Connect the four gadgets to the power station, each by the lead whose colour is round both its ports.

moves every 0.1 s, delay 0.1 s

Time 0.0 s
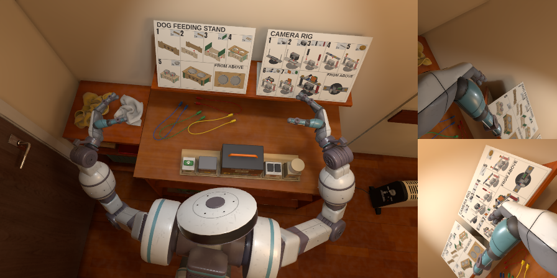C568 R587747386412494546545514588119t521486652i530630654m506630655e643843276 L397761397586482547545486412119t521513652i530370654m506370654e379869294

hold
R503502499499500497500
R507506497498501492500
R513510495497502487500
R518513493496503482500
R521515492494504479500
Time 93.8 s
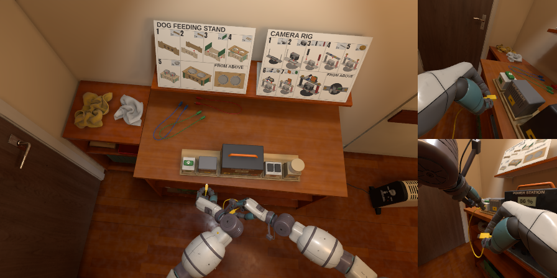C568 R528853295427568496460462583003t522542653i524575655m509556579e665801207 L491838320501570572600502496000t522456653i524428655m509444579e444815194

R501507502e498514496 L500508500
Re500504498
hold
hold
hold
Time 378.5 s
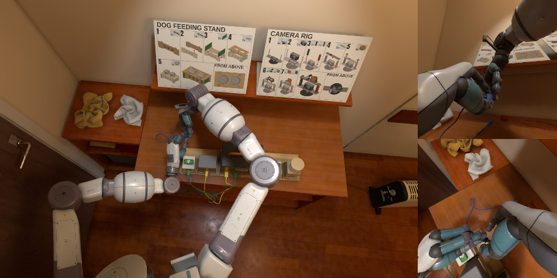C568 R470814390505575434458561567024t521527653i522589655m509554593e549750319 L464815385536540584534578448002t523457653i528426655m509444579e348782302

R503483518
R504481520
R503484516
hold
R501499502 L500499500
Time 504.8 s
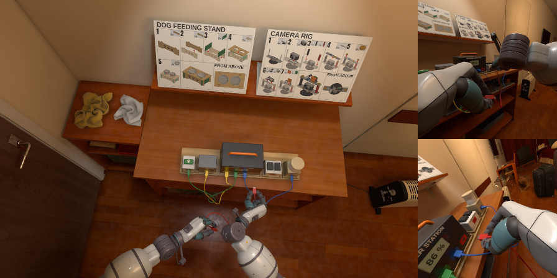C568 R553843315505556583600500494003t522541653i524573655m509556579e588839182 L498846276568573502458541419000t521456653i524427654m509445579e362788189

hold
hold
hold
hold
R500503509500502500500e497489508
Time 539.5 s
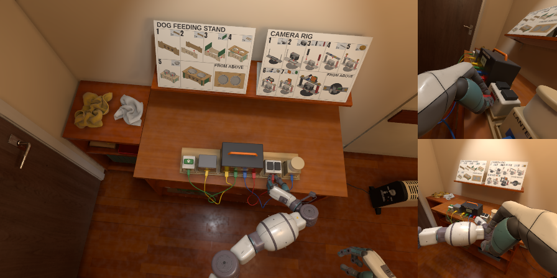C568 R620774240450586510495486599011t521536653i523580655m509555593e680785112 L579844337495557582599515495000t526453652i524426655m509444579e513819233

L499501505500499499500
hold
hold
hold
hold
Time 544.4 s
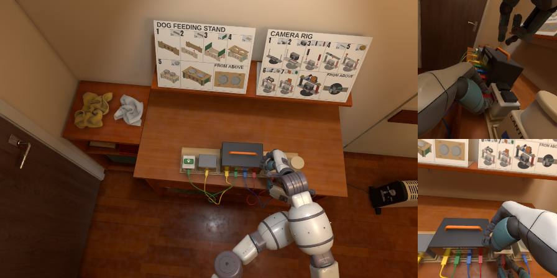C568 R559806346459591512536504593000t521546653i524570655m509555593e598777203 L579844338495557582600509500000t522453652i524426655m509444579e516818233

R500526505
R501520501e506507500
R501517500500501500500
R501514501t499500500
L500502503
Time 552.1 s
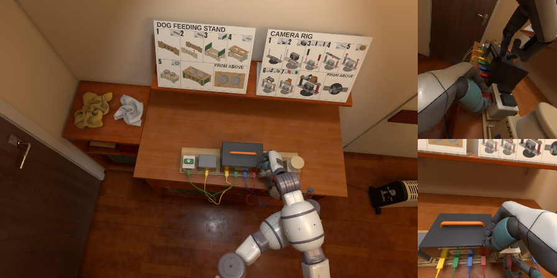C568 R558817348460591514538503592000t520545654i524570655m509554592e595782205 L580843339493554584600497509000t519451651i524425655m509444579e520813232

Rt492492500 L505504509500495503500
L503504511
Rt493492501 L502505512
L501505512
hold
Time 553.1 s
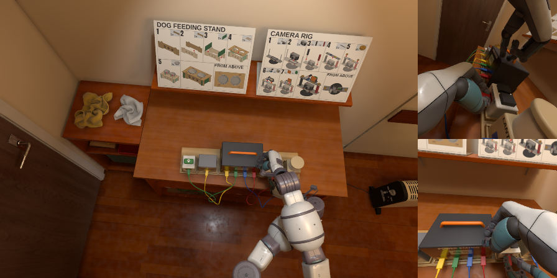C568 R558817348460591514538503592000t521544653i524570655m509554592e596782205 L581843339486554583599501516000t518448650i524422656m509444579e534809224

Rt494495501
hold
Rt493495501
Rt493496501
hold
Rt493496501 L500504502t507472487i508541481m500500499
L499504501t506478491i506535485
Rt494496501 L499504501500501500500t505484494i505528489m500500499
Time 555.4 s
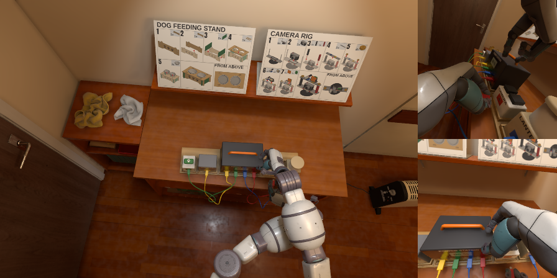C568 R559812349460591513538504592019t517528654i523581655m509554593e595780205 L580842329492552585600508505000t518452651i524425655m509444579e515815234

R513480486490509504500 L496487485503522502500
R516494483488510506500t502503500 L497488489503524501500e443504515
R519501482486511507500 L498488491504524500500e445514509
R520500481486511508500 L498487490505524500500e447523504
R519500480487512508500 L498485490505524499500e449526499
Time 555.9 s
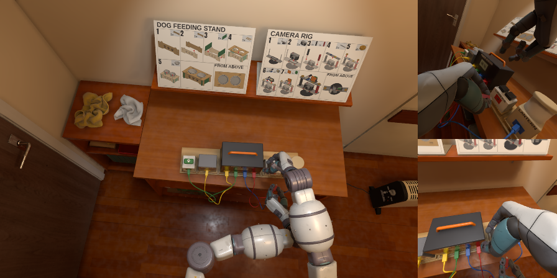C568 R566805340453588504552525582013t521534653i523582655m509554593e595774204 L580836322524547585594512467000t518452651i524425655m509444579e487819243

R520501479487512509500 L497484491505524499500e448518499
R519501480487511509500 L498484492505524498500e448506500
R520502480487511510500 L498486492505524498500e448498501
R519501480488512510500 L498487493504525498500e448495499
R520502479489512511500 L499486492504525498500e449494498
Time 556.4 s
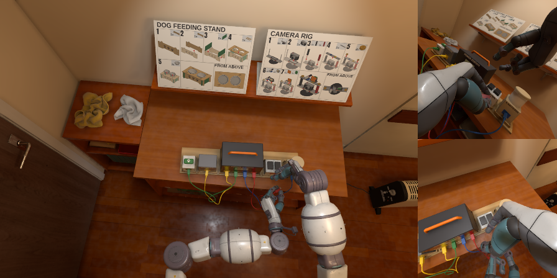C568 R575805330439579497561549562013t521534653i523582655m509554593e602773202 L581828317557541572574514434000t518452651i524425655m509444579e462825243

R521501479489511511500 L499485492504525497500e451492496
R520502478489511512500 L499486492503525496500e454492495
R519501479490511513500 L498486494503525496500e456490494
R520504478491511513500 L498487494503525496500e460490493
R520502479491511513500 L500486494503525497500e465488493
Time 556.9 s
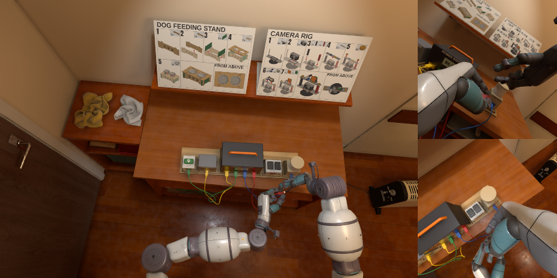C568 R584805319424564499559571539013t521534653i523582655m509554593e615776197 L581821312583534544541516410000t518452651i524425655m509444579e439821242

R520501478492511513500 L500486493502525496500e470487494
R519502478492511514500 L500486494502525496500e474486495
R520503478493511514500 L500486495501525496500e479483497
R519503479494511514500e534517477 L501485495501525496500e485477499
R518503480495511514500 L501486495501524495500t504478491e491472502
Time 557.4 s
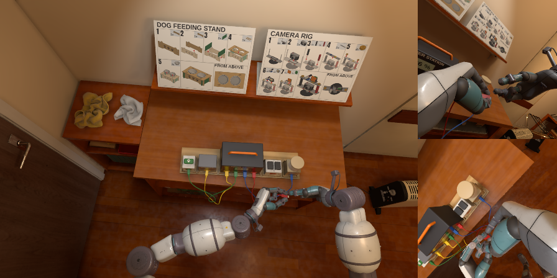C568 R593805308412546509547586518013t521534653i523582655m509554593e632784187 L583814308596528507502517402000t518452651i524425655m509444579e425814239

R514501483496509512500 L500488496501520496500
R511501487497506509500 L500491497500515497500
L500495499500509498500
R502501498
hold
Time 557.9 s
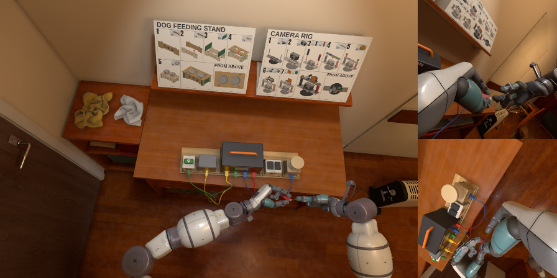C568 R598805302407533518535593509013t521534653i523582655m509554593e643791178 L583809305596523482477519405000t518452651i524425655m509444579e423803240

hold
hold
R493505500
R486510499
R483512500t501506499i501495499m500500499
R486508501t500501500i499500500m500501500
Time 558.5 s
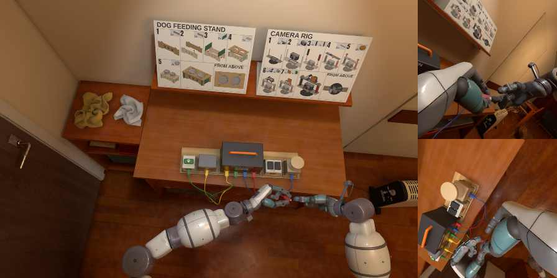C568 R595807302407533518535593509013t521534653i523582655m509554593e643793178 L583809305596522482477519405000t518452651i524425655m509444579e423803240

R487505502t500501500i499499500
R488504502t501509498i501492498m500500498
R492503501t500500501i500500501m500500501
Rt500502500i500499500m500500501
Rt499496501i499503501
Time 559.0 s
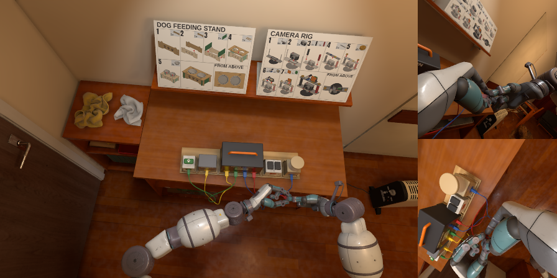C568 R589810303407533517535593509004t522541652i524576654m509554591e642795179 L583809305596522482477519405000t518452651i524425655m509444579e423803240

Ri500501500
hold
R499501500t500504500i500498500 Lt503479491i504521493
R499501501t500505500i500496500
R499501501t500505500
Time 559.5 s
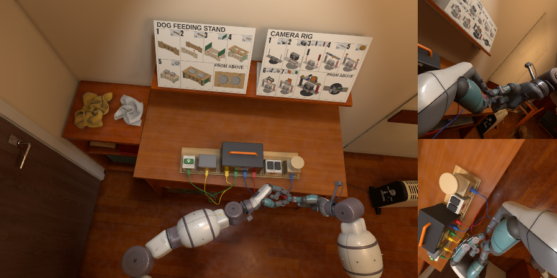C568 R589810303407533518535593509008t521538653i523579655m509555593e642795179 L583809305596522482477519405000t518452651i524425655m509444579e423803240

Rt500505500i501496500
Rt500505500i500496500
Rt500505500i500496500
Rt500506500i500501500
Rt501507498i501494498m500500499 Lt506480492
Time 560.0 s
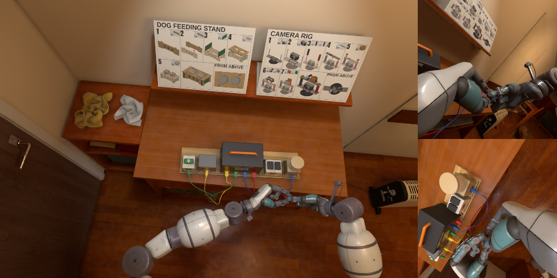C568 R589810303407533518535593509000t521544654i524574655m509555593e642795179 L583809305596522482477519405000t516450650i525424656m509444579e423803240

Rt501513495i502487495m500499496
Rt502518493i503480493
Rm500500496
Rm500500496 Lt505485495i501517495
Ri503483494m500500496 L500500501t501495498i500506498
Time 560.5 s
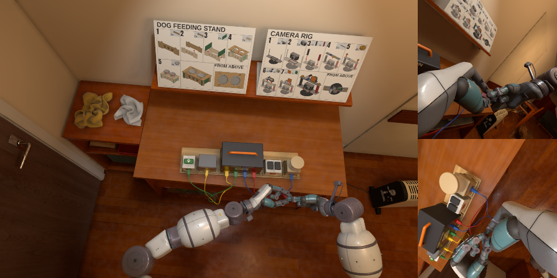C568 R588810303407533518535593509000t521546653i524572654m509554589e642795179 L583809305596523482477519405000t516450650i525424656m509444579e423803240

Rm500500496 Lt500501500i501500500
L500500502i501500500
Rm500500496 L500500503i500499500
L499500505502505498500t501500500
Rm500500497 L497502507504510496500t501501500i500497500
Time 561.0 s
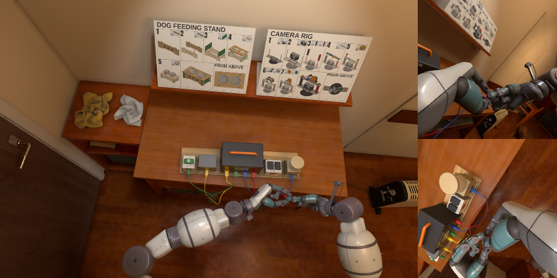C568 R589810303407533518535593509000t521547653i524572655m509554583e642795179 L583809306596523482477519405000t516453651i525422656m509444579e423803241

Rm500501498 L496504508505513494500t502507500i499495499m500501504
L496504508505513493500t504511501m500500507
L496503508505513493500t505512501i498498499m500500507
L496503507505513493500t503506502m499500507
L497503504503509496500m499501506
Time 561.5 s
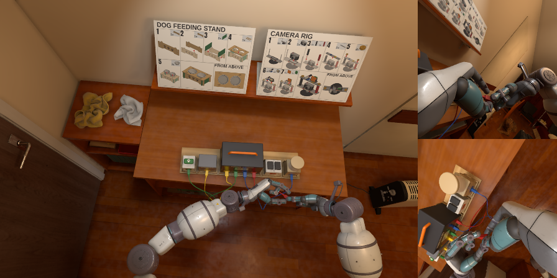C568 R588811303407533518535593509000t521547653i524572655m509555580e642795179 L581810308592516464461529413013t520464652i524417655m509445585e428806242

Lm500501505
Lm500500503
Lm500500503
hold
hold
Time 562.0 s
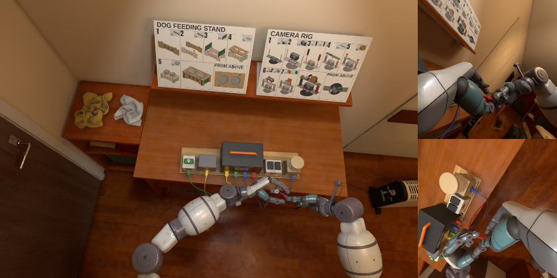C568 R589810303407533518535593509000t521547653i524572655m509555580e642795179 L580810309589514457455533417014t521466653i523417655m509446592e432807243

hold
hold
L501499500t500496500i500503500
L502499500t500495500i500505500
Lt500495500
Lt500495500i500505500
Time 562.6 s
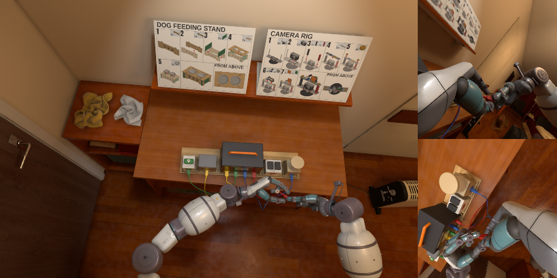C568 R589810303407533518535593509000t521547653i524572655m509555580e642795179 L581810309589514457455533417009t521463653i523421655m509446593e432807243

Lt500495500i500505500
Lt500495500i500505500
Lt500495500i501505500
Lt501496499i501505499m500500499
Lt501485495i502515495m500500497
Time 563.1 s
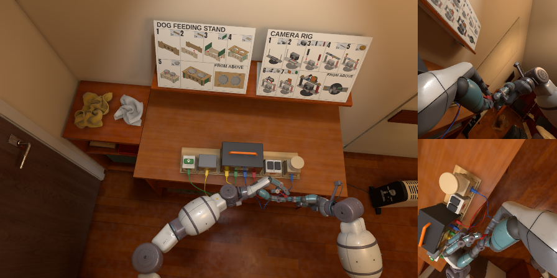C568 R589810303407533518535593509000t521547653i524572655m509555580e642795179 L581810309589514457455533417001t521457654i524426656m508446593e432807243

Lt502476491i504524491m500501496
L501500500t503473490i505527489m500500496
Lm500500496
Lm500500496
Lm500500496
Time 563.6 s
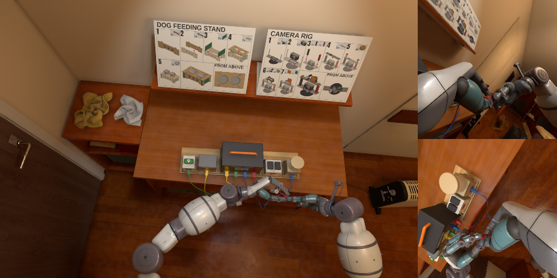C568 R589810303407533518535593509000t521547653i524572655m509555580e642795179 L581810309589514457455533417000t521456653i524428655m509446587e432807243

Lm500500496
hold
Rt502510497i502490497 Lm500500496
Rt500501500i500499500
Rt500499500i500501500
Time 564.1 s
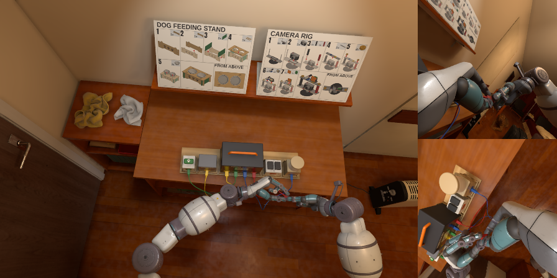C568 R589810303407533518535593509000t521547653i525573655m509555580e642795179 L581810309589514457455533417000t521456653i524428655m509446581e432807243

Lm500499498
Rt500499500
Ri500501500
Rt500496500i499504500
Rt500490499i498508499m500500502
Ri499507500m500499509
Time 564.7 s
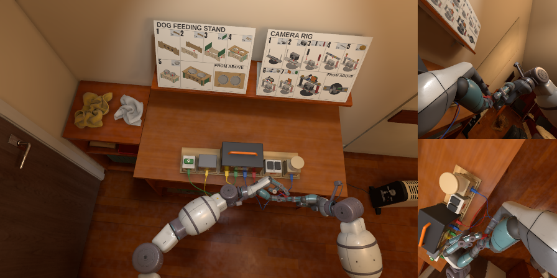C568 R588810303407533518535593509005t521541653i523578655m509555580e642795179 L581810309589514457455533417000t521456653i524428655m509445579e432807243

Rt500495500i499503500m500500507
Ri500499501m500500504
Ri500498500m500500503
hold
Rm499500503
R505498499m499500503
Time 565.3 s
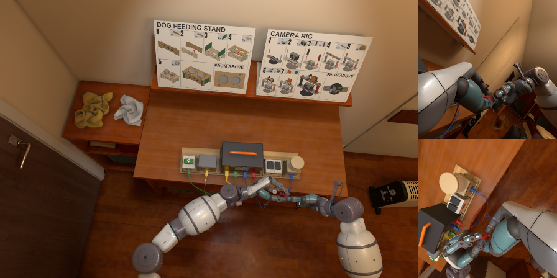C568 R588810303407533518535593509011t521536653i523580655m509554589e642795179 L581810309589514457455533417000t521456653i524428655m509445579e432807243

R514494497
R521488496m500500503e506491495
R522483496e505488496
R516483497e503489497
R507490498e501494499
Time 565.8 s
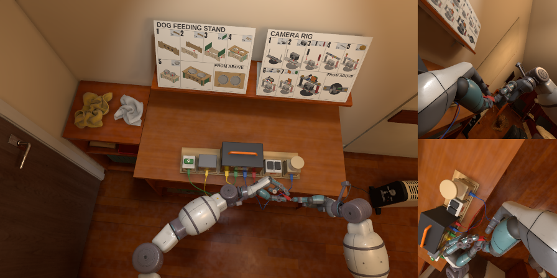C568 R596806302407533518535593509011t521536653i523580655m508554593e644792178 L581810309589514457455533417000t521456653i524428655m509445579e432807243

hold
hold
hold
Rt500501500i500499500 L499503500499495501500
R500500501t501505500i501495500 L498505500499488501500
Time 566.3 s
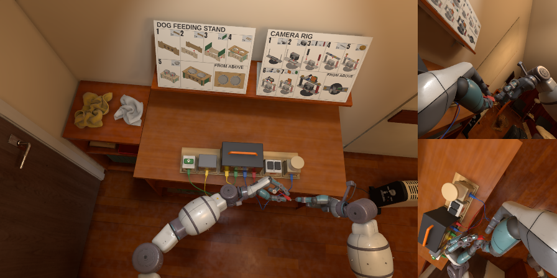C568 R597804301407533518535593509011t521536653i523580655m508554593e644791178 L581810309589514457455533417000t521456653i524428655m509445579e432807243

R496500505501498497500 L497509501498482502500
R491499511502495494500t500504500i500496500 L498510501497479503500
R486499518503492490500t500503499i500496499m500500499 L497511501496477504500
R483499522504490487500t499500500i500499500m500500499 L497511501496476503500
R480500523506488486500t500502499i500498499 L497511501496476503500e508561482
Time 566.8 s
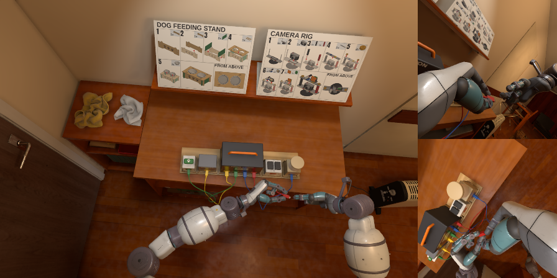C568 R595804305409539513541590513003t521541653i524575655m508554593e638788182 L581815311597517485480528406000t521456653i524428655m509445579e425820238

R480499524507488485500t501508498i501492498m500500497 L498512502496475502500e516555483
R481500524508488485500t500499500i500501500m500500501 L498511503496475502500e522547486
R480498524508488486500t501504499i501496499m500500499 L500511502496475501500e528542488
R480500524509489486500t499496502i499505502m500500502 L500512502495476501500
R480500524510489486500t500501500i500499500m500500501 L501511502495476501500
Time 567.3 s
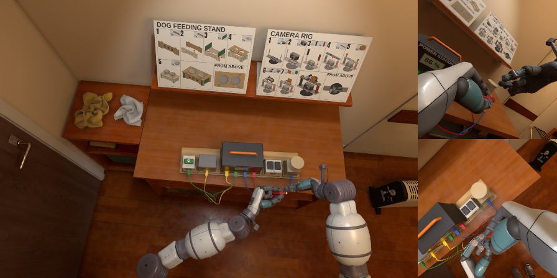C568 R585804317421561498557574536000t522545652i525570653m508554592e616777196 L579822314593523528523520405000t521456653i524428655m509445579e435848229

R480500524511488487500t501508498i501492498m500500497 L501512503495475501500
R480500523511488487500t500498500i500502500m500500501 L502512503495475500500e543521496
R480501524511488488500m500500501 L502512503495476500500e545516497
R480501524512489488500t499494502i499507502 L502511504495476500500e547512498
R479500523513488489500 L503513503495476500500e550511497
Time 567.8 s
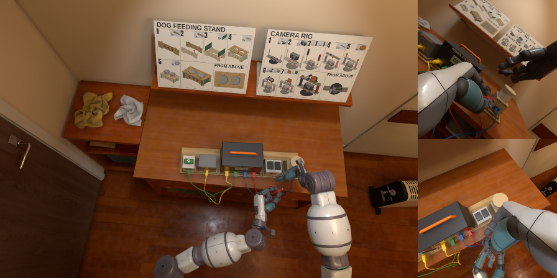C568 R577805328436576495561555558000t522544652i524572654m508554592e603773201 L578827316577527557556513418000t521456653i524428655m509445579e450857227

R480500522513488490500 L504513504495475499500e552507497
R481501523513488491500 L504512504495475499500e553504497
R480501523514488491500 L504511504495475498500e554501496
R480502523515488491500 L503512504495476498500e553498496
R481502522515488492500 L504512505496476498500e553494496
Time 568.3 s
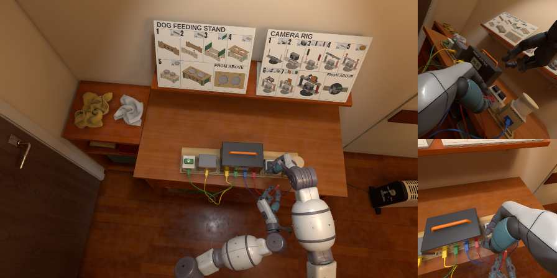C568 R567806339451587500553530579002t521542653i524575655m508554593e592773205 L577834319549532581585505447000t521456653i524428655m509445579e474860225

R481504522515489493500 L504512506496476498500e553490495
R482508521514489494500 L505512507496476497500e554486495
R488517515510492496500 L506511513497478496500e553481496
R495525507506496499500 L507511518497480496500e550477497
R500525502 L507509520498485497500e541476499
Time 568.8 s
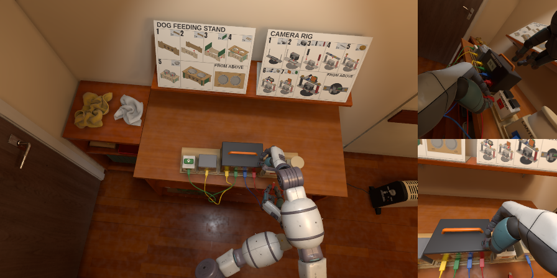C568 R559809350461591511539505592002t521542653i524575655m508554593e588777206 L577840323516537592599498484000t521456653i524428655m509445579e499856222

R501519500 L507507519499490498500e530474503
R499514497 L505505517500493498500e520473506
R498512496 L503503515500494498500e516473507
R499511497 L503503509499496498500e510483505
R499511499
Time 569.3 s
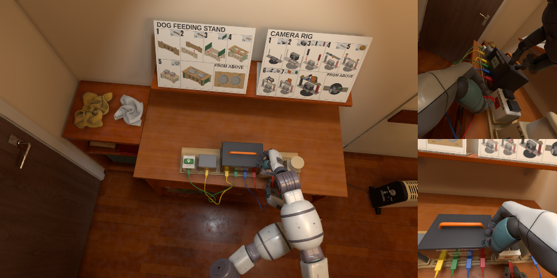C568 R559817349460591514538502592001t522544653i524576655m508554593e595783205 L579843332499537593600493504000t521456653i524428655m509445579e515841224

Rt499497500i500498499
Rt499496500
Ri499497499
Rt498496501
R499511500t499502500i500495499m500500499
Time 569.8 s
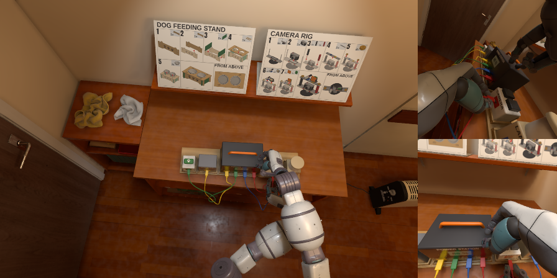C568 R559817349460590515538502593001t522543652i524575655m508554593e595783205 L579844333499538593600493505000t521456653i524428655m509445579e515841224

Rt500509498i502489497m500500496 L500502503
Rt501516495i503483494
Rt500513496i502489496m500500496
Rt497492503i498509503m500500504
Rt496489503
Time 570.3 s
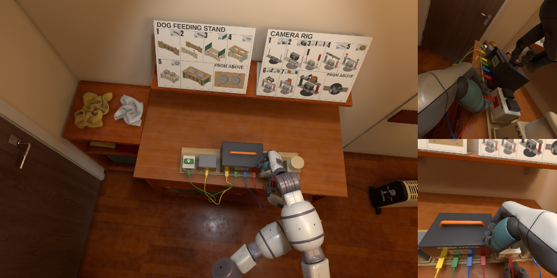C568 R558818348460591514538503593000t524550651i525566652m508554588e595783205 L579844333499538593600493505000t521456653i524428655m509445579e515841224

Rt496488503m500500504
Rt496487503i499507502 L501503502500499499500
Rt495486503i499508502 L502503503499498497500e504494500
Rt495486503i499508502 L502503503499498497500
Rt495486503i499508502 L502502503e501491504
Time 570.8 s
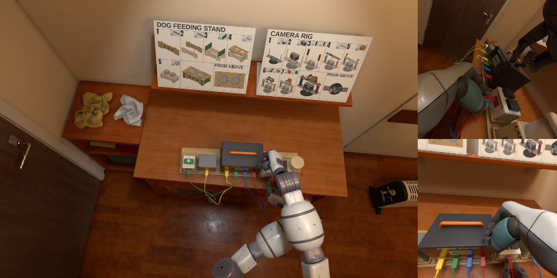C568 R559817349460590514538503593000t523545653i524572654m508554593e595783205 L579844334498538592599490506000t521456653i524428655m509445579e516840224

Rt495487502 L501502503e498492505
Rt494487502i499506501 L500501504e497492505
Ri499506501 Le498494504
hold
Rt494489501i499504501 L501502502e498494504
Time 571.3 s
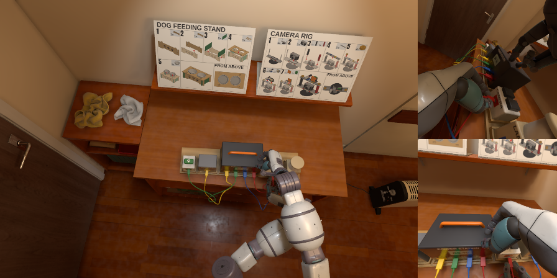C568 R559817349460590514538503593003t523541653i524576655m508554593e595783205 L579844334498538592599489507000t521456653i524428655m509445579e516836226

Le498493504
Rt494490501
Rt500501500 L500502502
Rt503508499
Rt504509499i499503501 L499502502
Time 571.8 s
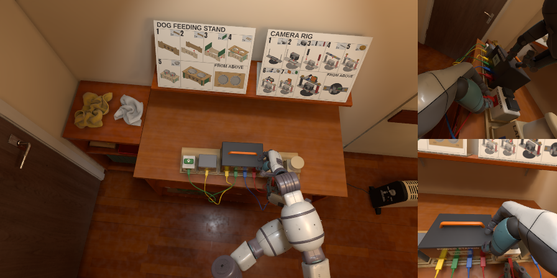C568 R559817349460590515538502593010t518534654i524575655m508554593e596783205 L579844334498538592599490507000t521456653i524428655m509445579e515834227

hold
L501503503e499496503
Le500494504
Rt501503499i498503500 L501502504
hold
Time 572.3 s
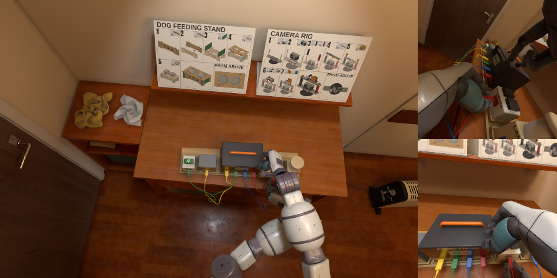C568 R559817349460590515538501593004t521540654i524575655m508554593e596783205 L579844334498538592599489507000t521455653i524428655m509445579e515833228

hold
Rt502503499i499502500
Rt502504500
Ri499501501
hold
Ri499500501
Rt502504498 L500503502499500501500
Rt502505498 L500503501
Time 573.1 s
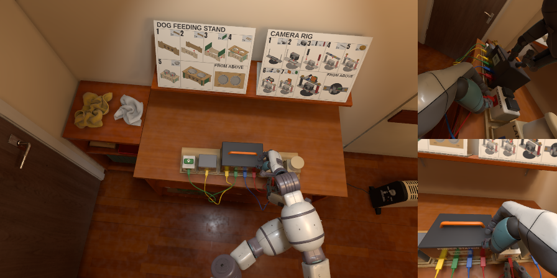C568 R558817349460590515538501593004t521540654i524576655m508554593e596783205 L579844335498538592599489507000t521455653i524428655m509445579e515833228

Ri499500500
L500503502500500500500
Rt502506499 L500503503
hold
Ri499500499 L500502504
